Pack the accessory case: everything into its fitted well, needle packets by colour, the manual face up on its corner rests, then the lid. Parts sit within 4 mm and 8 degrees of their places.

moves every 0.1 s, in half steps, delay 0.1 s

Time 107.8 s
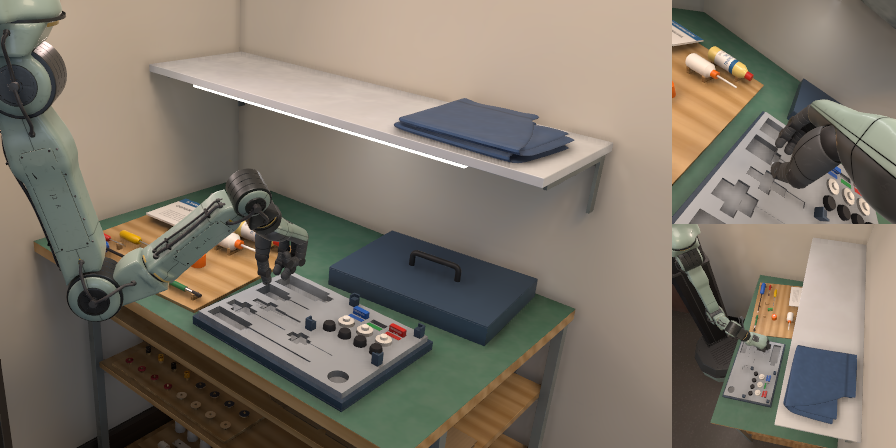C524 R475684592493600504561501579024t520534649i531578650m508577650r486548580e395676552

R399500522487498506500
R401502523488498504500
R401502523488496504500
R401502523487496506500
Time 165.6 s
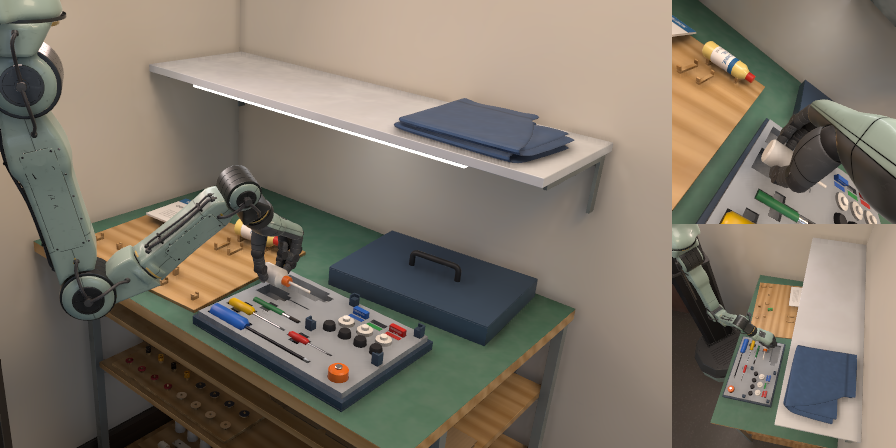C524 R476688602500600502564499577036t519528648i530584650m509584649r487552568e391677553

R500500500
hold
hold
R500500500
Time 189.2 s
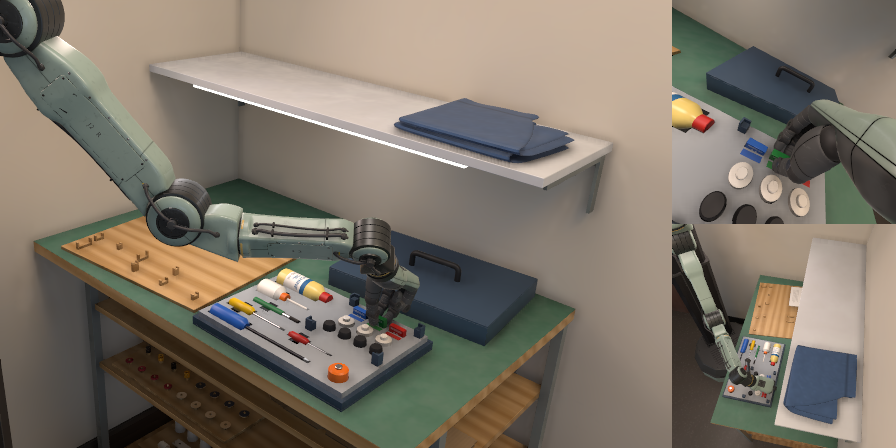C524 R533695574488599511568500573011t520541649i531570650m508571649r487552567e438632546

Rt500497500i500503500m500504500
Rm500504501
Rm500504501
hold
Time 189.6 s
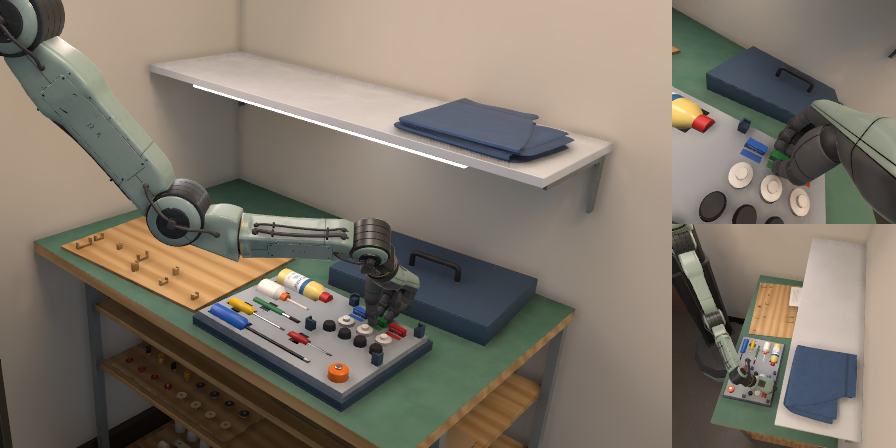C524 R533695574488599511568500573016t519538649i531573650m508574649r487552567e438632546

R499482502
R494460506
R475448527i500501500m500499500r500498504
R452450550498498499500r500497508
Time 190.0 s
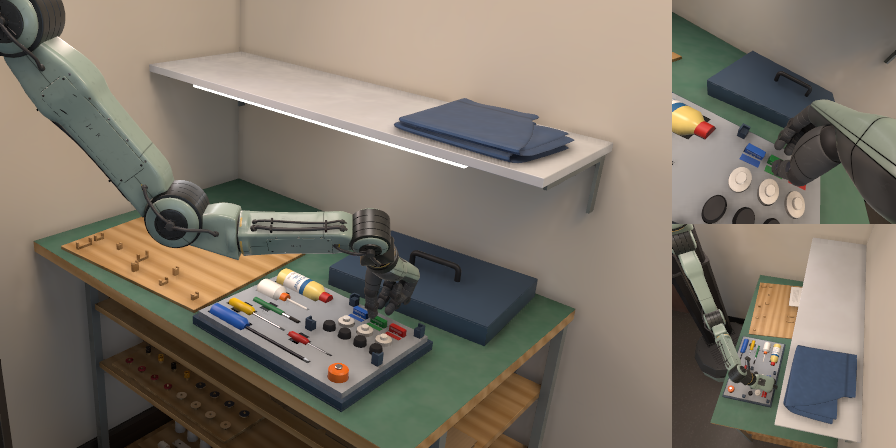C524 R531688577488599511568500573017t519538648i531574650m508576650r487552568e435634547

R435468565r500497508
R426488576498498499500r500499506
R424500579498496499500r500499504
R425502577r500500503
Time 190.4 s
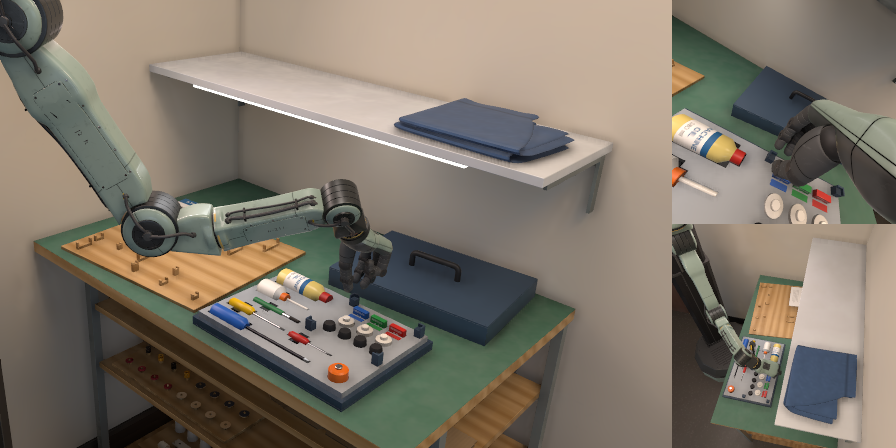C524 R516683592490599509567500574017t519538648i531574650m508575650r487549578e421643553

R425502577500498500500
R427500578498498499500r500500501
R425500577498496499500
R425500577498496499500
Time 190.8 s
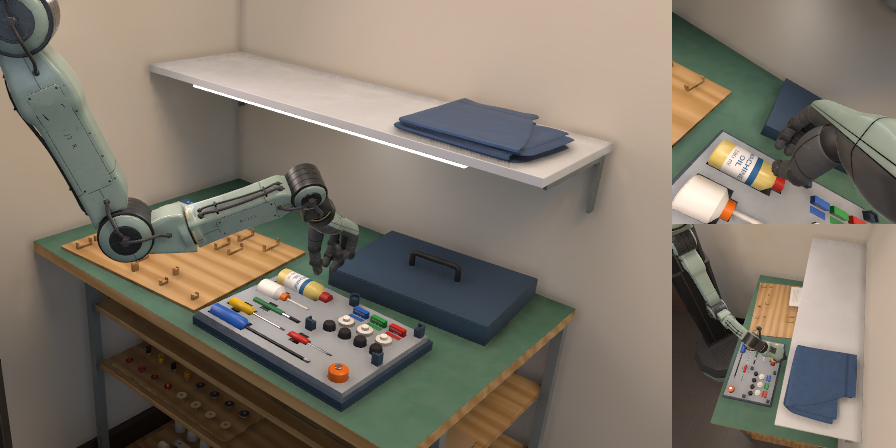C524 R499683610491599507565500576017t519538648i531574650m508575650r487548579e408648557

R425500577
R425500577500498500500
R425500577499498497500
R425500577499498497500
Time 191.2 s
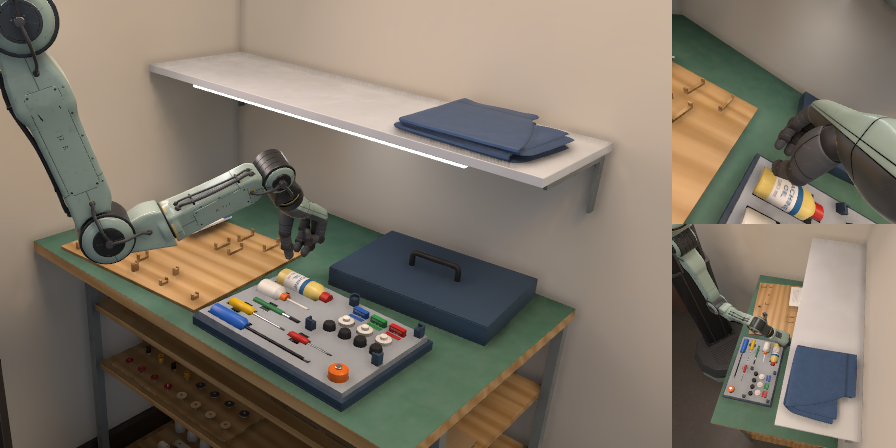C524 R485683625492600506564501576017t519538648i531574650m508575650r487548579e400650559

R425500577500496500500
R425500577500496500500
R427500578499498497500
R425500577499498497500
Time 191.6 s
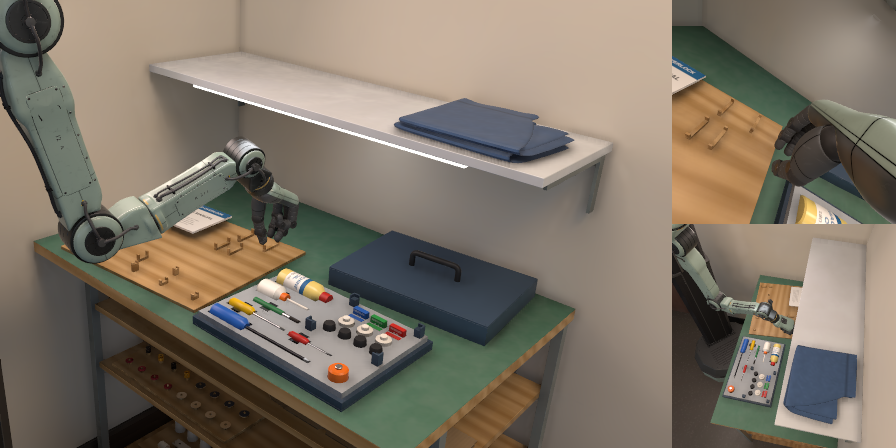C524 R466684644494600504563500578017t519538648i531574650m508575650r487548579e391651562

R425500577
R426500576500496500500
R426500576498496499500
R425500577499498497500
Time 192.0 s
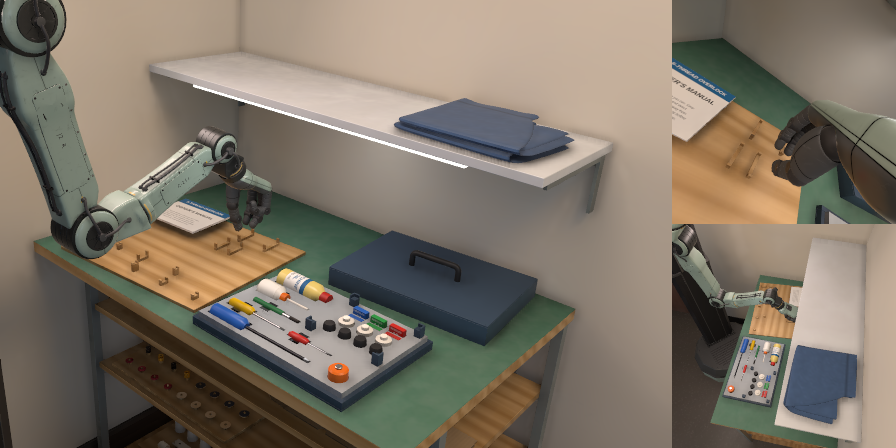C524 R452684659496600503562500579017t519538648i531574650m508575650r487548579e389651565

R425500577499498497500
R425498577498496499500
R425498577
R428500577501498498500
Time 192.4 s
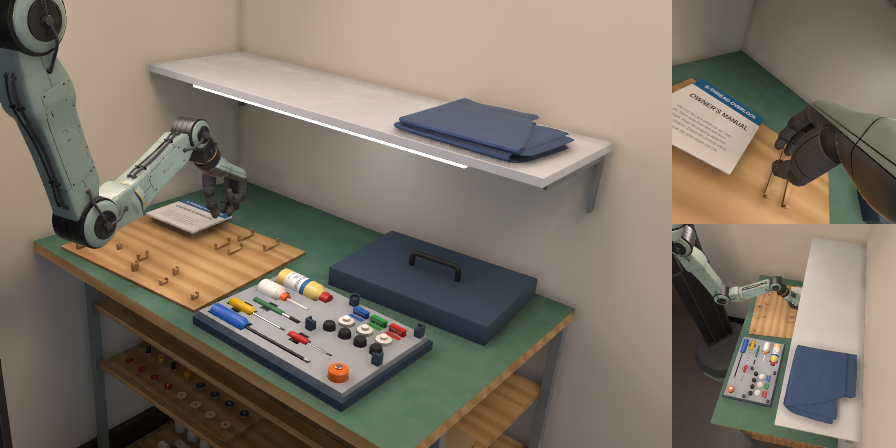C524 R433683679497600501560501580017t519538648i531574650m508575650r487548579e387649575

R426500576499498497500
R425500577
R430512573501496498500
R438528565499496497500
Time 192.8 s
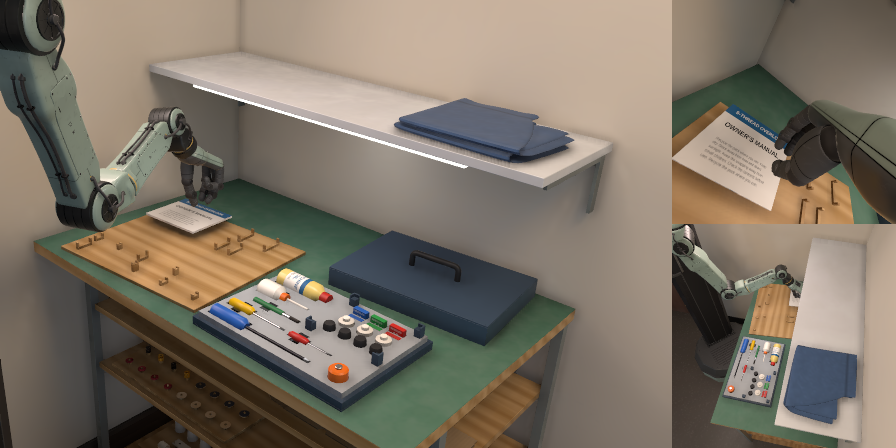C524 R419684693499600500559500581017t519538648i531574650m508575650r487548579e385647584

R458538542
R481542518
R495530504
hold
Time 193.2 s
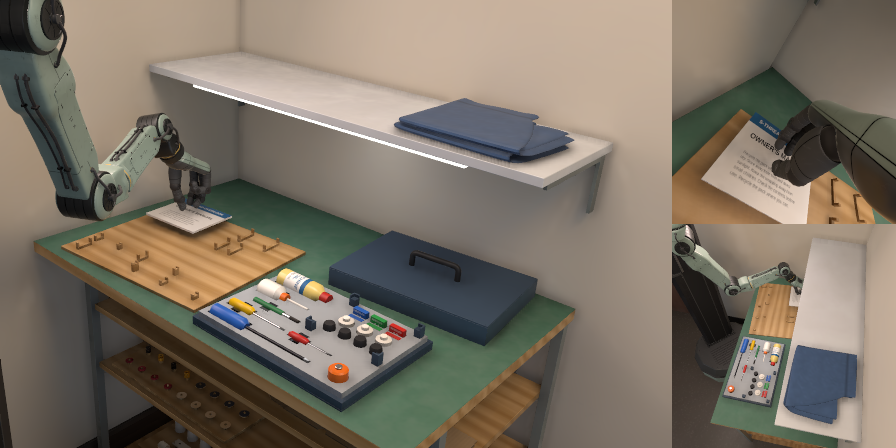C524 R411693702500600499558500581017t519538648i531574650m508575650r487548579e382644590

hold
hold
hold
Rt500494502i501510501m500503501r500500501
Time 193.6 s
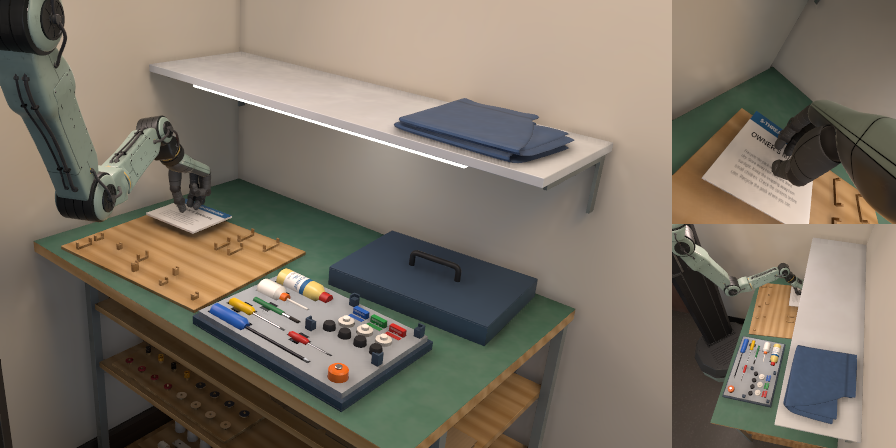C524 R411693701500600500558500581017t519538648i531574650m508575650r487548579e382645590

Rt499470503i501535499m500516501r499501513
Rt500442493i500556490m500551494r497523543
Rt499436482i498564478m498563485r496573551
Rt500451476i495541480m497557477r497601525
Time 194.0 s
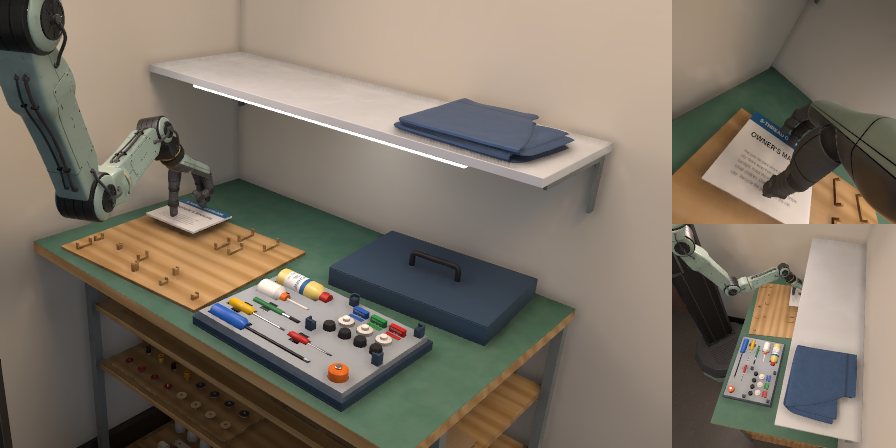C524 R411693701500600500558500581103t519494648i531622645m508611649r485559614e382645590

Rt498475483r500578498
Rt501491492i498508493m499514490r502531491
Rt501497496r501511493
Rr500506496
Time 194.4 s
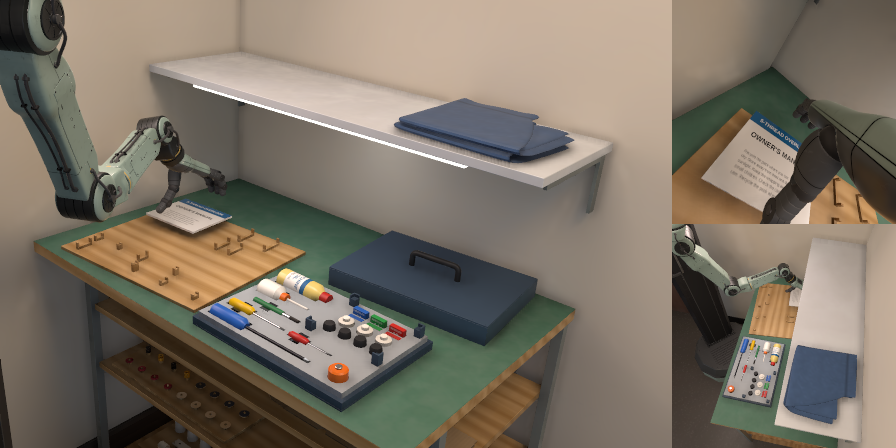C524 R411693701500600500558500581115t519458628i527653627m505655628r484650626e382645590

hold
R500508500t500503502i500497503m500497503r500497504
R500528500t500506504i500495505m500495505r500495505
R500540500m500495505r500495505
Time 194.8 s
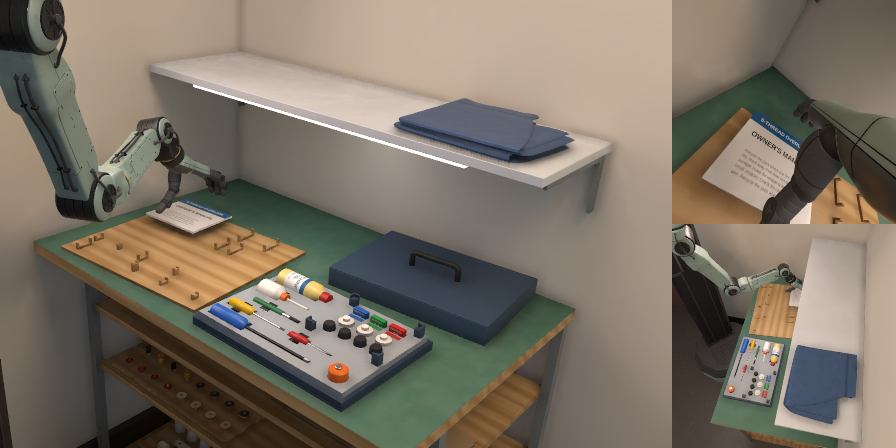C524 R411696701500600500558500581115t520459628i527652629m505653630r484653626e382645590

R498540499t500504505i500496504m500496504r500496503
R498528499t500501501i500499500m500499500
R500514500i500500501m500499501r500499501
Rt500501500
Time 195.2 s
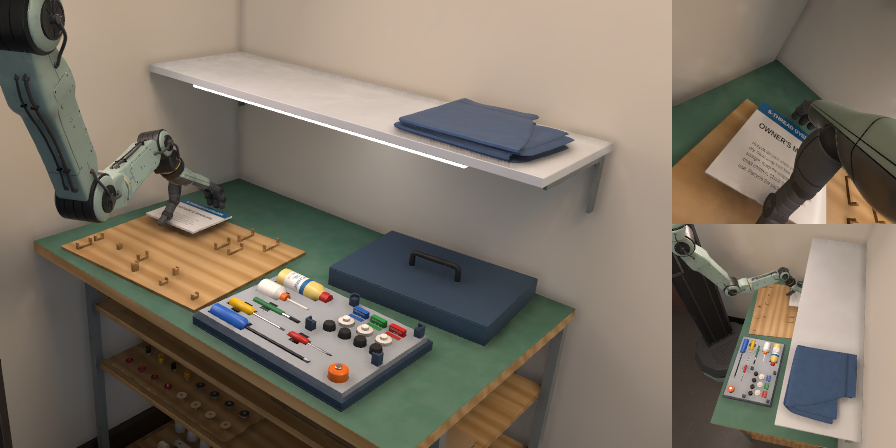C524 R411702701500600500558500581115t520463631i527649631m505649633r484649629e382645589

R501498498502500501500t500504502i500498501m500499501
Rt500501502i500498501
R500500500t500502501i500497501m500499500
Rt500499502i500498502m500497502r500497503
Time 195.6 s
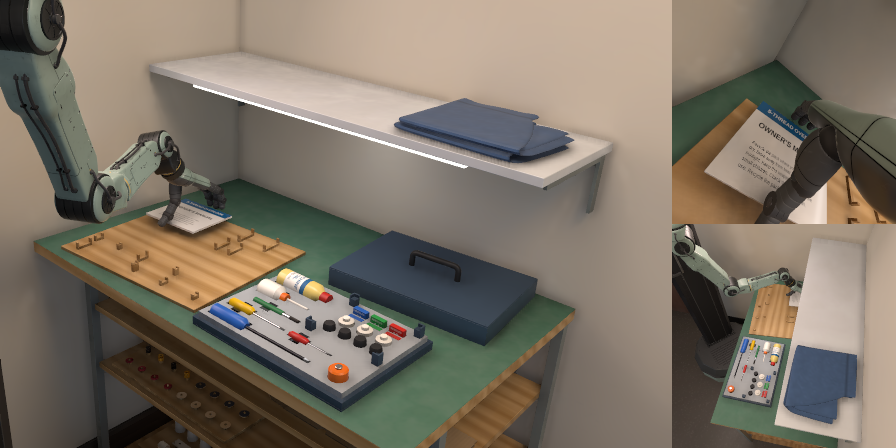C524 R411702701500600500558500581115t520465633i527648633m505649633r484649629e382645589

Rt500504504i500495504m500494505r500494505
Rt500508506i500493507m500491508r500491507
Rt500510506i500491508m500490508r500490508
Rt500507505i500489508m500489508r500489508
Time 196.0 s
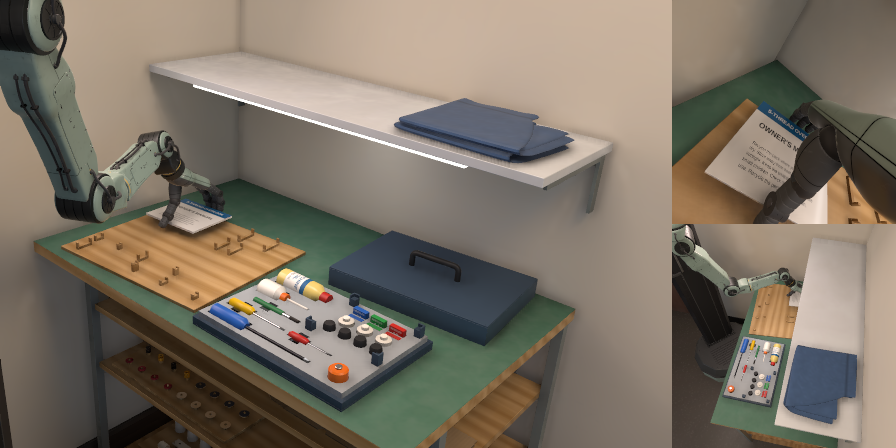C524 R411702701499600500558500581115t520472639i527641640m505639642r484640637e382645589

Rt500493497i500499501m500498502r500495503
Rt500495497i500498500m500501498
Rt499502500i500498500m500500498r500499500
Rt500511504i500491503m500495501r500498501
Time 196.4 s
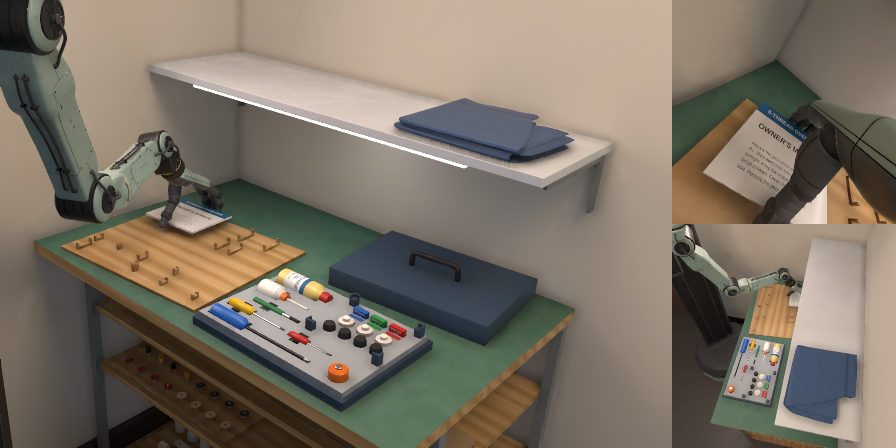C524 R411702701500600500558500581115t520469638i527637642m505637643r484635640e382645589

Rm500495502
Rt500508503i500492504m500495502r500498501
Ri500491504m500496502r500497501
Rt498506502
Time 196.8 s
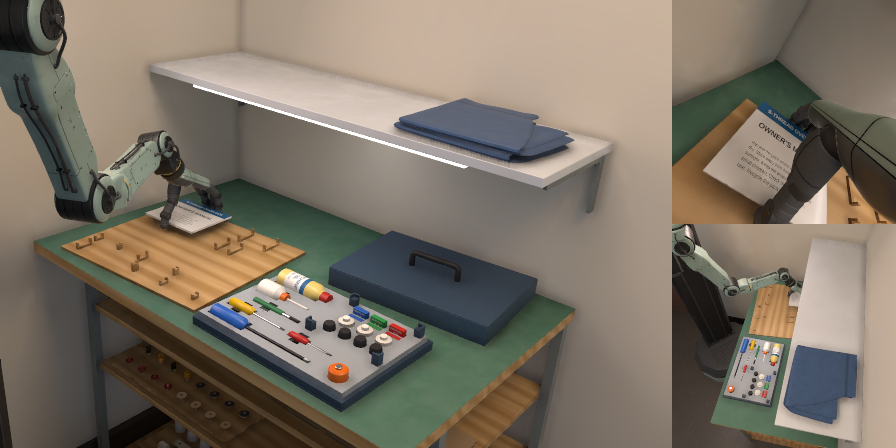C524 R411702701500600500558500581115t521475640i527636642m505634644r484635641e382645589

Rt498505502i500490504r500496501
R500490500
R500468500
R505442496
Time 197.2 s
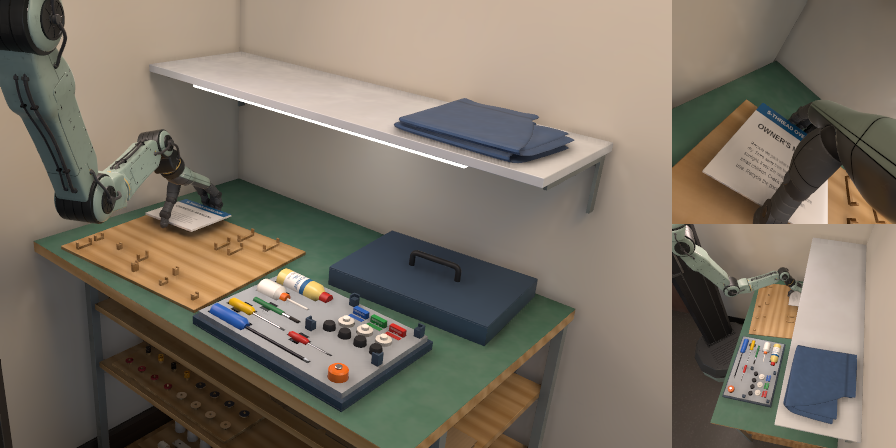C524 R411700701500600500558500581115t520474640i527635643m505633645r484634641e382645589

R513418484
R527420467t497506502r500498501
R546440444498500499500
R562466428498502499500
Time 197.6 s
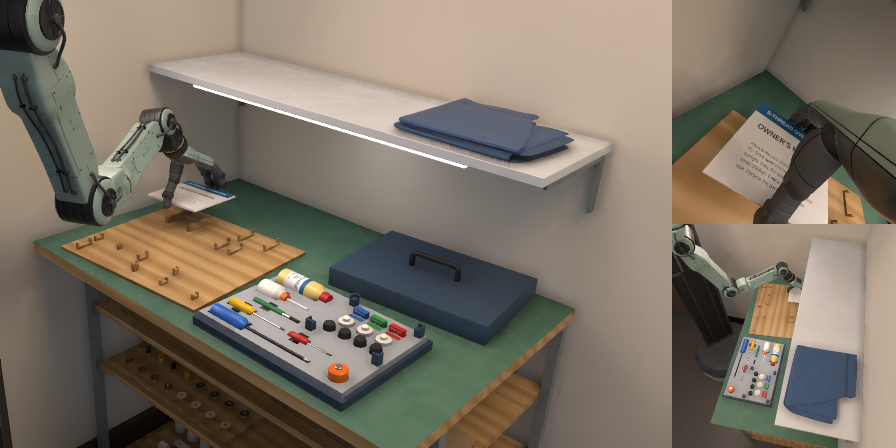C524 R415684696500600501558499581115t520474640i527635643m505633645r484634641e383646587

R568486423
R567498420498502499500
R568502418r501496501
R568500418499502497500
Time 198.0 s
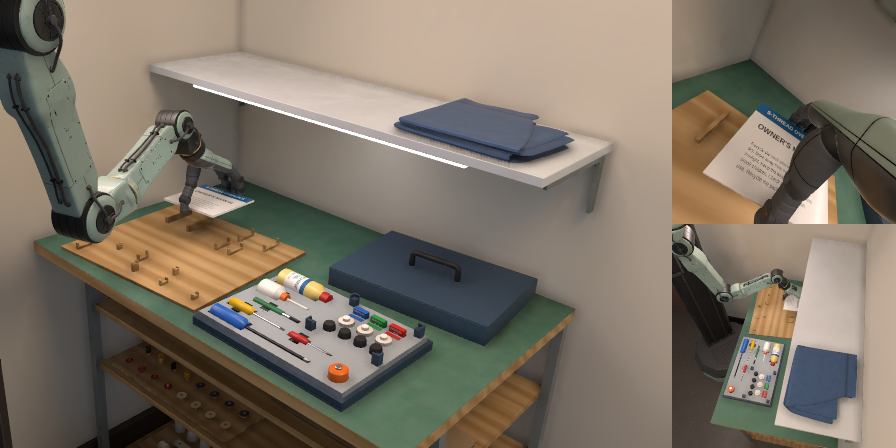C524 R432682677501600501559499581115t519474640i527635643m505633645r484634641e385650574

R567500420
R567500420
R569500421499502497500t498505501r500497501
R569500421
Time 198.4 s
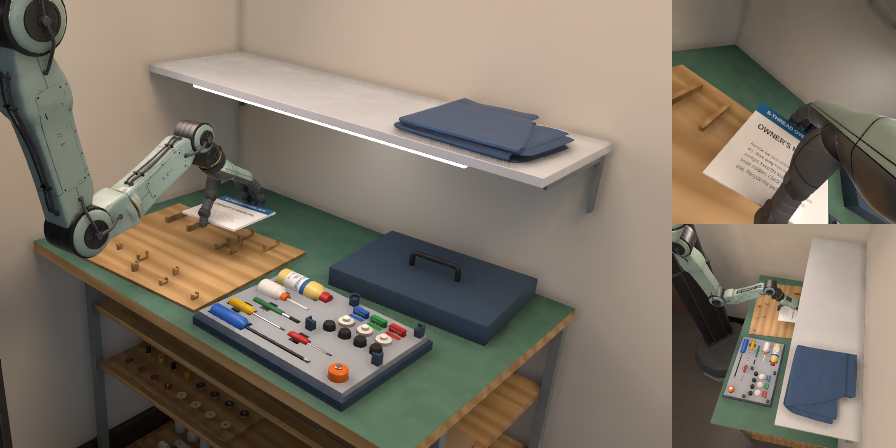C524 R445682661501600501560498580115t519474640i527635643m505633645r484634641e385652566

R567500420
R567498420498502499500
R567500420499504497500
R567500420
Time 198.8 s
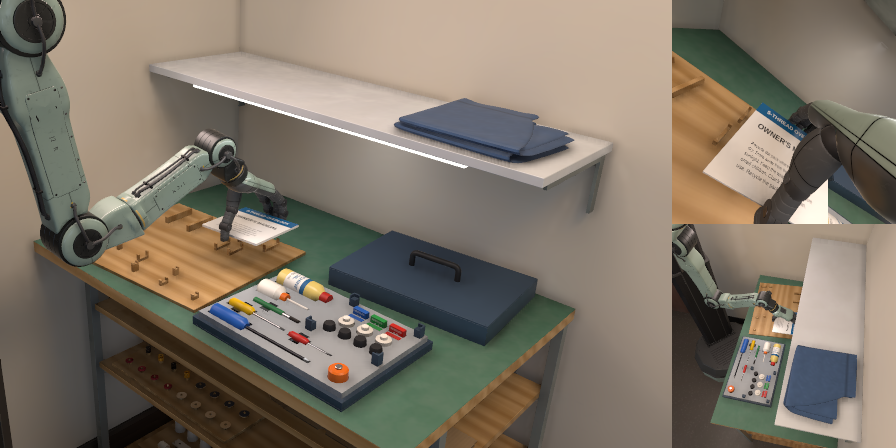C524 R460681643503600502561497580115t520475640i527636643m505634645r484634641e386653560

R567500420
R569498421499502497500
R569500421
R566500422
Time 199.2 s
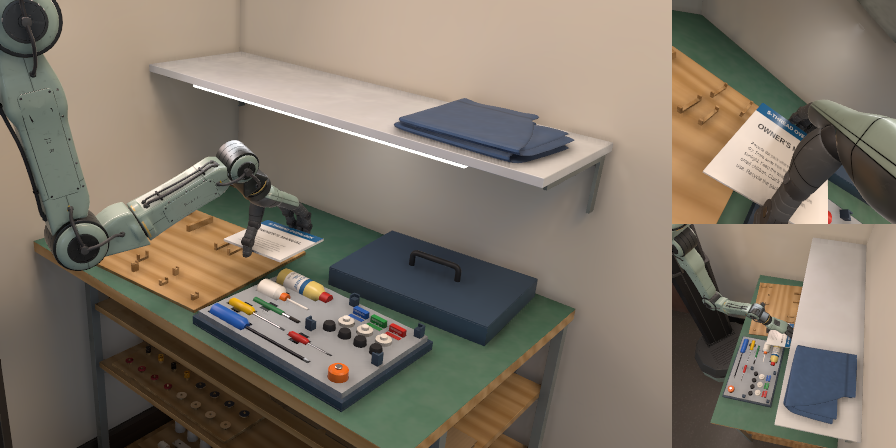C524 R475681626504600502562496579115t520475640i527636643m505634645r484634641e387653556

R567500420497502498500
R567498420
R569498421499502497500
R569500421499504497500t497503501r500495502
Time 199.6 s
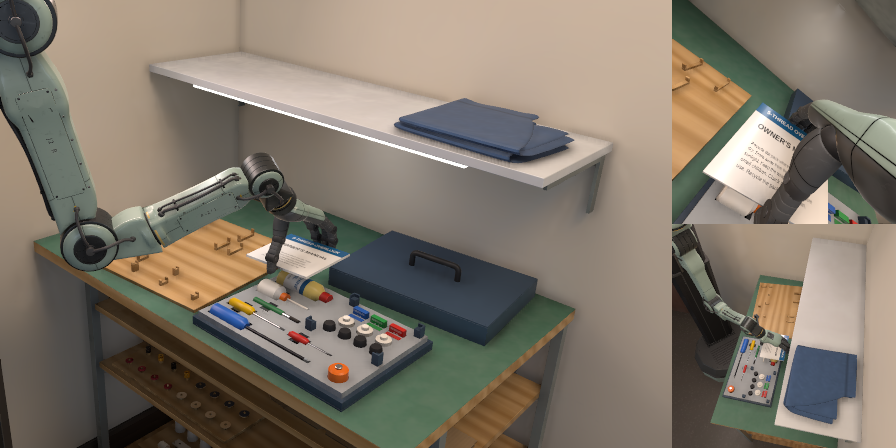C524 R490682608505600502562496578115t520475640i527636643m505634645r484634641e394652555

R567500420
R566498422499502497500
R566498422
R567500420499502497500
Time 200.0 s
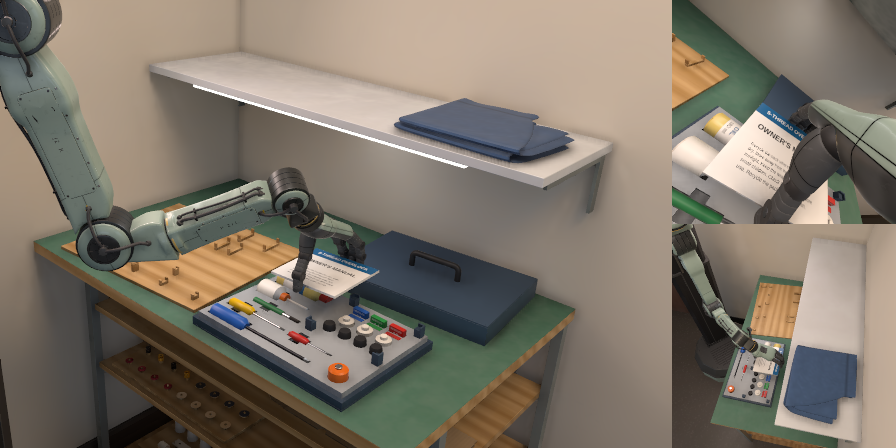C524 R505682590506600502563494577115t519474640i527635643m505633645r484634641e403650552

R567500420
R566502422
R563510427499502497500
R551522440
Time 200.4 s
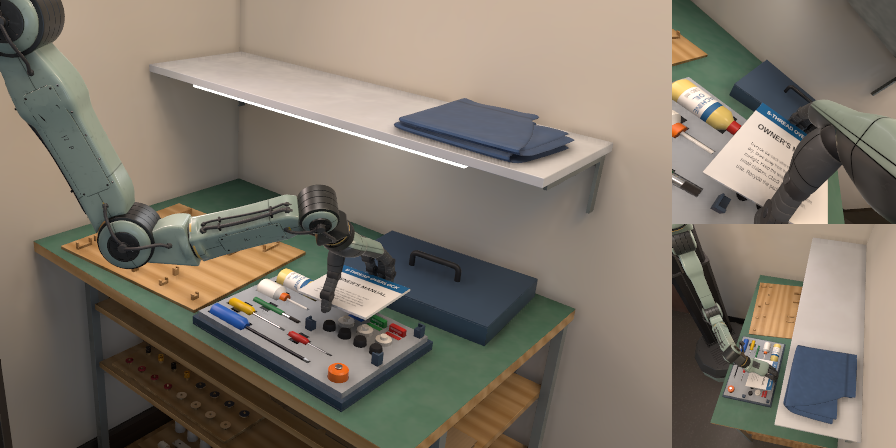C524 R522683571507600503564493577115t519474640i527635643m505633645r484634641e418644546

R527532467498502499500
R509530489
R501516498
hold
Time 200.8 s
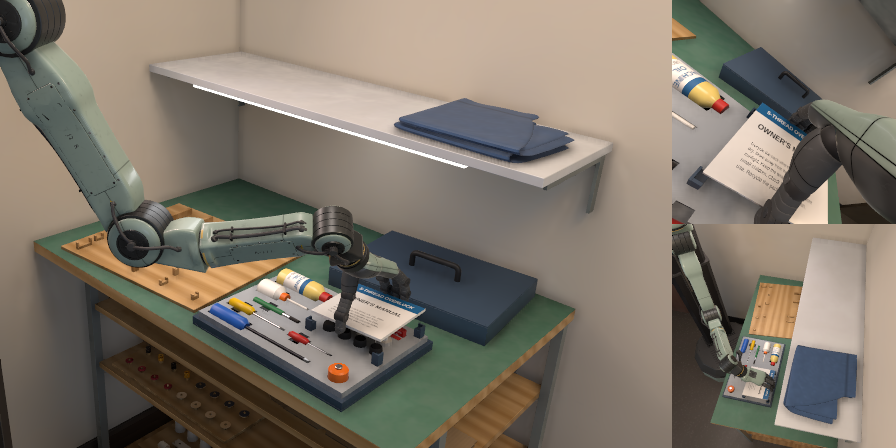C524 R526689566508600502564494576115t519474640i527635643m505633645r484634641e421643545

hold
hold
R499512502503500499500
R499522502506500499500
